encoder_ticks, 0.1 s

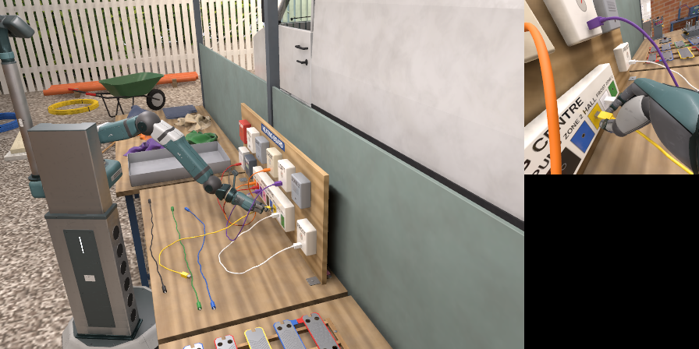R joints 103 65 75 -23 71, -77 -781 131, 42 -74 -53, -88 -47 -4, 5, tips 16 32 124, 16 59 126, 7 45 63. Torso joints 668. Base. Camera -1619 -940 964, 91 10 -40, 9 -100 -4
3215,2789,2898,1782,2861,5,16,32,124,16,59,126,7,45,63,668,0,0,2048

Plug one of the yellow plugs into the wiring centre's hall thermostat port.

3216,2791,2882,1813,2844,0,16,40,122,18,50,122,7,45,63,668,0,0,2048
